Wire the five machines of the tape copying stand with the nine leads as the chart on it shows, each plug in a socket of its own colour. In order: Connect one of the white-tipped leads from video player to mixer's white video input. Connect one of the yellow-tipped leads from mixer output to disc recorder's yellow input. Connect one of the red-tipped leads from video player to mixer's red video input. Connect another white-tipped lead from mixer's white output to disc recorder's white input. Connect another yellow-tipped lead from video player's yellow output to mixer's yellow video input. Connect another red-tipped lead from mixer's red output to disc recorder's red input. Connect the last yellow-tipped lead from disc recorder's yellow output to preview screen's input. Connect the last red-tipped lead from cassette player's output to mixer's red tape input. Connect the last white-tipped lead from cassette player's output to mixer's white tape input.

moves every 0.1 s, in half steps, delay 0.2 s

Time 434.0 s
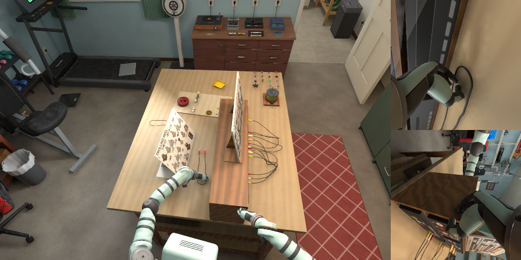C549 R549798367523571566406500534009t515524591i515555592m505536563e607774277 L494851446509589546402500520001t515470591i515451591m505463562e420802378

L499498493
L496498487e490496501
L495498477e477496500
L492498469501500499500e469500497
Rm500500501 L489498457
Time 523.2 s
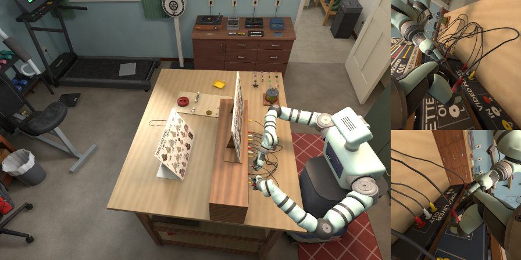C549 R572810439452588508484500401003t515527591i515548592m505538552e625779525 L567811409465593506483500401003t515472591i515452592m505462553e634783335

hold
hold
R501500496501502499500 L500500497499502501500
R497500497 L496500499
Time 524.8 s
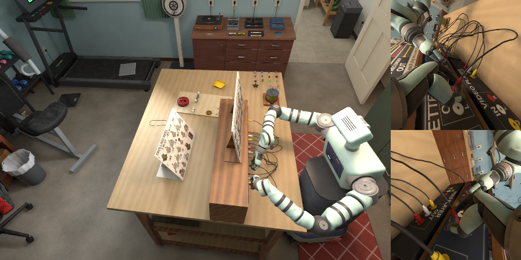C549 R569811440454588508484500401003t515527591i515548592m505538552e625780525 L563811410465593507480500402002t516472590i516452592m505462553e631783339

R497500500t501510495 L497500500t502480487i503518486
R494502500t501511495i502490494 L494500500t502479487i504519486
R494504500t501513493i502488492 L492502497i504519486
R493504501t502515492i502486490 L493502496m500500499
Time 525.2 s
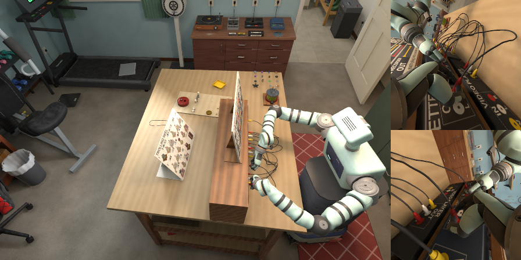C549 R568810440454588508485500401002t515528590i516548592m505538553e624780525 L563811410465593507480500402002t516471590i516452591m505462553e631783339

R492502500t502517491i503484489 L493502496
R493502501t503519490i504483488m500500499 L490502496
R491502503t502520488i504481486 L489502497
R489504503 L489502497
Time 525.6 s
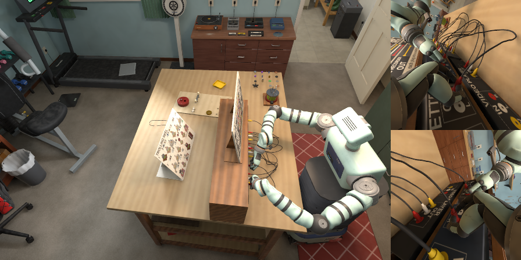C549 R567811441454588507485500401002t516528590i515548592m505538553e624780524 L562811410465593507480500402001t517471590i516452592m505462553e631783341

R489502503 L489502497
R487502504i504481485 L486502497
R486502503 L486502497t499481488
R487502504 L490502498
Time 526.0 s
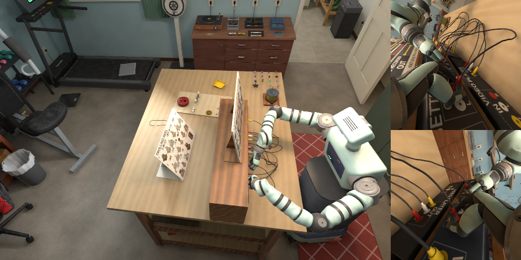C549 R566811441454588507485500401001t517529590i516548592m505538552e624780524 L561811410465593507480500402001t518470590i516451592m505462552e630783342

R491502503
hold
hold
R500504500500500500500 L499506499500500500500
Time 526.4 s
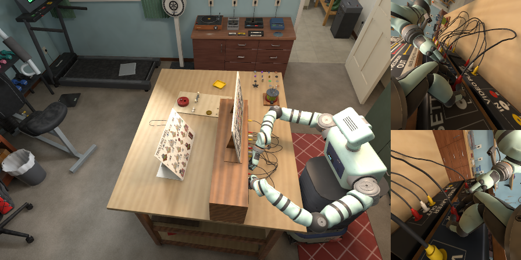C549 R565811441454588507485500401001t517529590i516548592m505538552e624781524 L560811410465593507480500402001t518470590i516451592m505462552e629783343

hold
L497504500
Rt500518490i505480484 L497504500
R501504499 L501504499
L501504499500500500500
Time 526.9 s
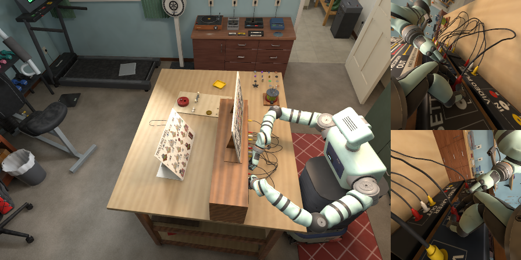C549 R565811441453588507485500401001t517530589i516548592m505538552e624781524 L560811410465593507479500402001t518470590i515452592m505462552e630783343

hold
hold
hold
R503502500 L504502499
hold
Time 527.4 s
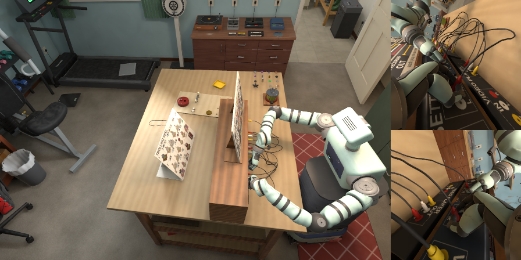C549 R565811441453588507485500401001t516530589i515548592m505538552e624781524 L560811410465593507479500402000t517470590i515452592m505462552e630783342

L501502499
hold
R501500499t500511495i503487491 Lt501488493i503513492
R499498499t500502499i500497499 L496500499500498500500t500498499i500503499
R496498499500502500500t500499500i500501500 L492500497t500501500i500499500
R494498500t500499500i500501500 Lt499501500i500499500
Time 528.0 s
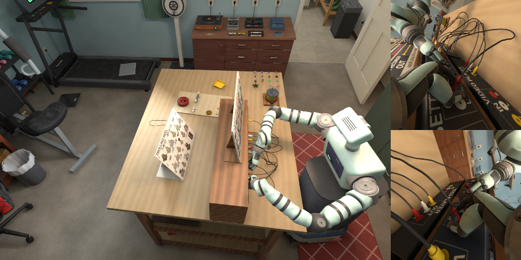C549 R565811441454588507485500401001t516530589i515548592m505538552e624781524 L560811410465593507479500402001t517470590i515452592m505462552e630783342

Rt500498500i500501500 L497504497500498500500t499502500i500499500
R503502497t500497500i500502499 Lt499503500i500498500
Rt499494500i499506499m500499502 L500502497t498506501i499494499m500501502
Rt499496501m500499505 Lt498505500m501501505
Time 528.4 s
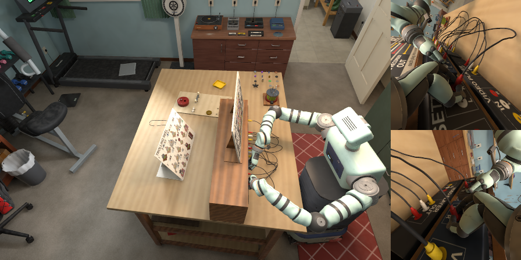C549 R564811442454588507484500401004t516528590i515551592m505538552e624780524 L559811410465593507480500402004t517472590i515449592m505462552e630783343

Rt499499501i500503500 Lt499502500m501501509
Rt499500501m500500505 Lt499500500i500499500m501500509
Rm500500505 Li500501500
R504502499m500500504 L501502501m500499507
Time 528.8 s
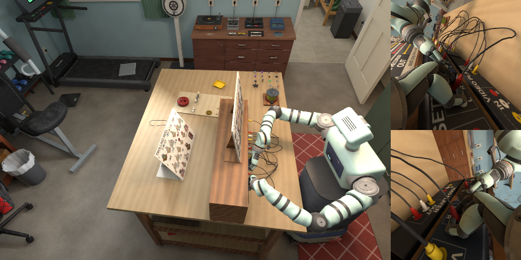C549 R564811441454588507484500401010t515523590i514556592m505537556e624780524 L559811410464593507480500402011t515477590i514444591m505464556e630783342

R509502497m500500503 L504502501m500498506
R511498497 L508500500m500497505
R516492496 L514494497m500498504
R520486495 L518486496m500498502
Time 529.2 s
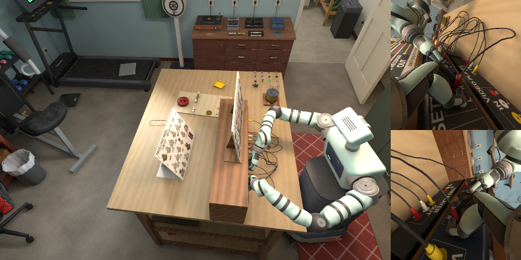C549 R565811441454588507484500401010t514523591i515556592m505537561e624780524 L560811410464593507480500402010t515477590i514445591m505464564e630783342

R527478496501500499500 L523478492m500499498
R533472499 L530472488m500500497
R541470505500500500500 L537470481m500501497
R549470513500498503500 L543470472501498501500
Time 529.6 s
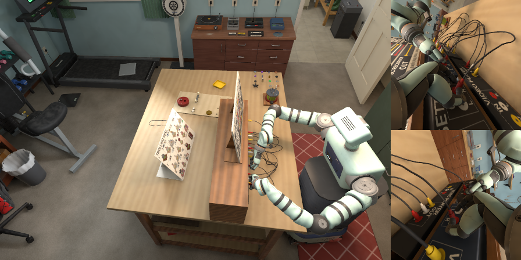C549 R568808441454588508484500401010t514523591i515556592m505537562e625778525 L562808410465593506480499402011t515476590i514445591m505462567e631782339

R555472527500496506500 L548472467503496506500m500501498
R556478543501492510500 L556478462503494511500
R557484556504488516500 L560486461503490517500
R556490568504484521500 L563492461504486521500
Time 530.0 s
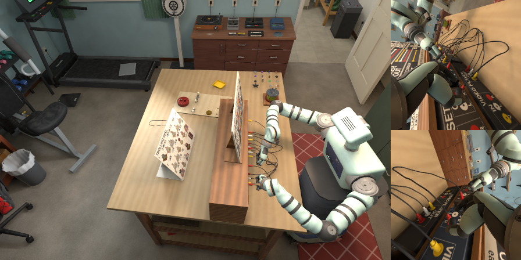C549 R578801445451587507486499401010t514523591i515556592m505537562e629773532 L571802404462592506482500402010t515476590i514445591m505463564e637779330

R552494573501482524500 L565494461504484524500
R545496566501484521500 L565496461503482528500
R535498550501488518500 L561496462501484527500
R524498533501492513500 L556498465503486523500
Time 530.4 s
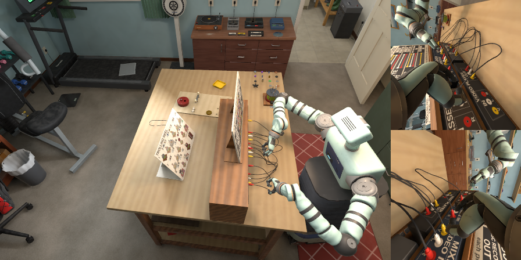C549 R589798460438578501497499400010t514523591i515556592m505537562e644772549 L584799396447585504492499400010t515476590i514445591m505463563e651778315

R514500517500496506500 L546500472501488518500
R507502504501498501500 L531500481500492511500
L519500487501496507500
L509502492500498503500
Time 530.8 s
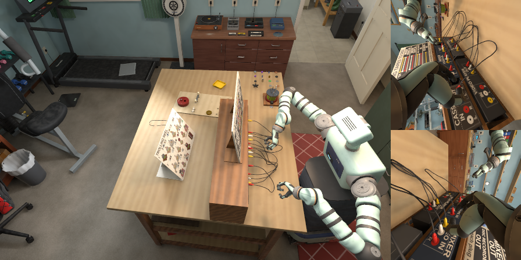C549 R594797468430572497504499400010t514523591i515556592m505537562e656770557 L595797389432573497504500400010t515476590i514445591m505463563e667774305

hold
hold
hold
L504500496501500501500 B500501499
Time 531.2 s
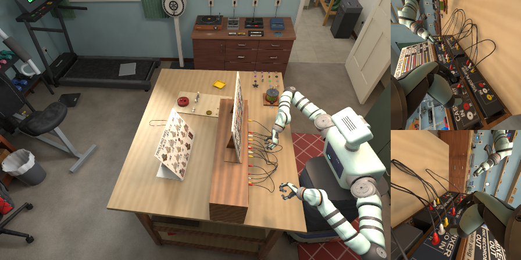C549 R594797468430572497504500400010t514523591i515556592m505537562e656770557 L597797388430571496506500400010t515476590i514445591m505463563e670773304

B500504497
B499508494
B498512491
B497515489
B497519486
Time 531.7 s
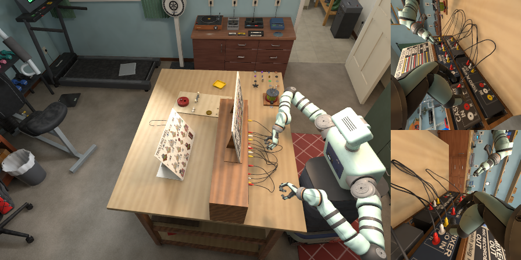C549 R594797468430572498503500400010t514523591i515556592m505537562e658770556 L597797388430571497505500400010t515476590i514445591m505463563e669773303

B496522483
B496525480
B496529478
B495532476
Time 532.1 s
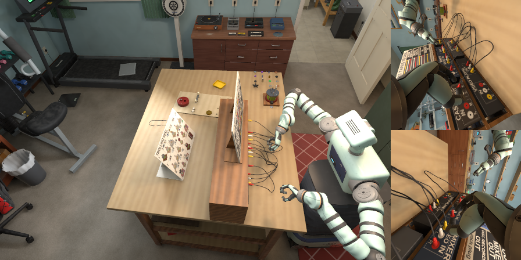C549 R598797465430572501499500400010t514523591i515556592m505537562e664770550 L597797385430571500500500400010t515476590i514445591m505463563e665773297

B495535473
B495539470
B494542468
B493544466
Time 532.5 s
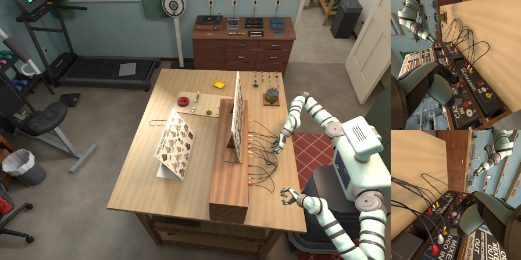C549 R603797461430571506491500400010t514523591i515556592m505537562e675770540 L596797381430571505493500400010t515476590i514445591m505463563e658773287

B492547463
B492550460
B492552459
B493555458
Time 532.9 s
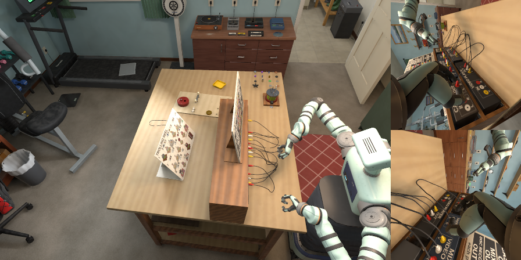C549 R609796451431571514481501402010t514523591i515556592m505537562e690770525 L594797372431571513483501402010t515476590i514445591m505463563e644774276

L500504508 B494557457
B494560455
B494562453
B494564451
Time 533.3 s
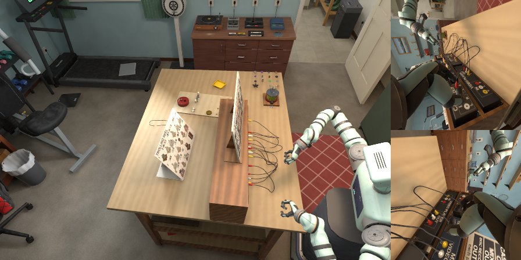C549 R617797442434572522468500405010t514523591i515556592m505537562e707771503 L591797366433571521470500405010t515476590i514445591m505463563e627775265

B494566450
B493567449
B493569448
B493570447
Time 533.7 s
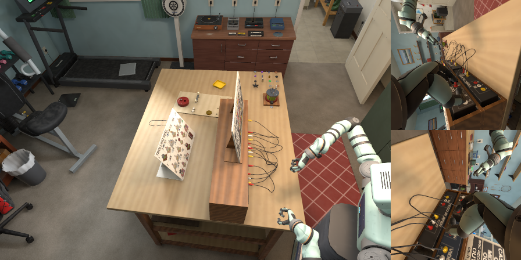C549 R623797428438572532454500411010t514523591i515556592m505537562e724770476 L586797357437571531456500410010t515476590i514445591m505463563e606775253

R503502503 B492571446
B492572445
B492573444
B491573444
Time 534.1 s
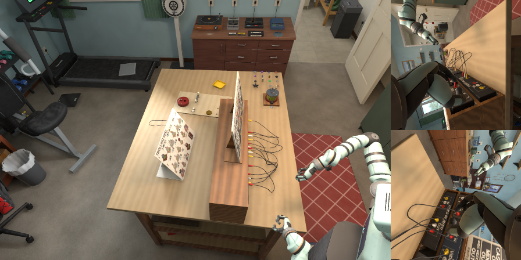C549 R627797414444572542440500420010t514523591i515556592m505537562e735770444 L579797349443571541442500419010t515476590i514445591m505463563e581775243

B491573444
B492574444
B492574444
B491574444
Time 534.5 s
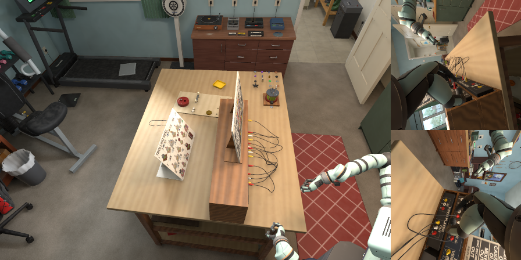C549 R630797397452572551427500431010t514523591i515556592m505537562e741770408 L571797342451571551428500430010t515476590i514445591m505463563e555775237

B491573444
B492573444
B492573445
B491572446
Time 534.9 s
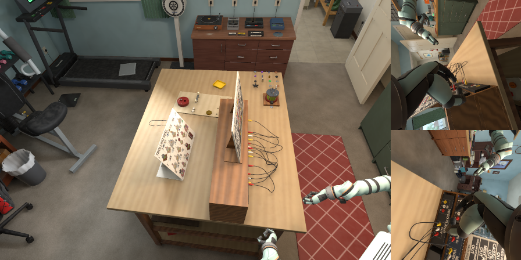C549 R629797381462572559416500445010t514523591i515556592m505537562e740770372 L561797337461571558417500444010t515476590i514445591m505463563e527775236

B491570446
L511500506 B492568446
R506492486 L506494486 B492568448
B491567450
